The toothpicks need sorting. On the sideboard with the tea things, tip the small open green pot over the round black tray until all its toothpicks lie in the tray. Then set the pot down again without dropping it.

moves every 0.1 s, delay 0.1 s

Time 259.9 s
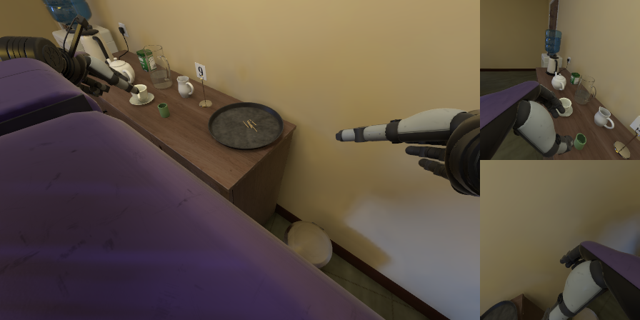C547 R584576340474561575596514523168t526482716i537682718m507683719r478684713l451681680e668565233 L388596444546574549573500432070t526467718i541370719m511370719r483430615l463432604e376652333

hold
hold
hold
hold
hold
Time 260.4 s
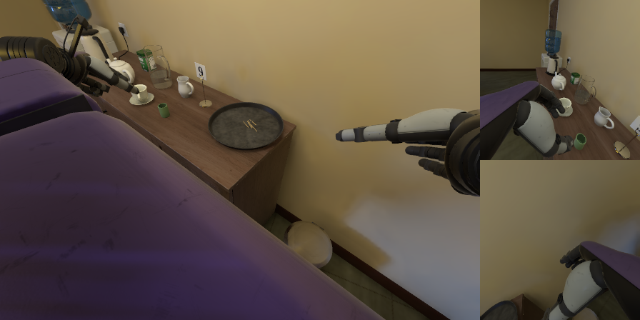C547 R584576340474561575596514523168t526482716i537682718m507683719r478684713l451681680e668565233 L388596444546574549573500432070t526467718i541370719m511370719r483430615l463432604e376652333

done
